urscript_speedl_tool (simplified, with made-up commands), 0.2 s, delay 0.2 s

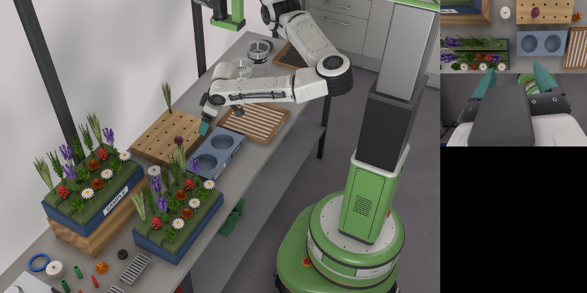R -95 1087 1227, -30 94 15, 36 -3 93, 81. Base. Camera 2192, -3 70 71, 100 5 0

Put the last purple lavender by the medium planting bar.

speedl(in_tool([0.000, 0.000, 0.000, 0.00, 0.00, 0.00]), a=5)
rq_move(0)
set_base([0.000, 0.000, 0.00])
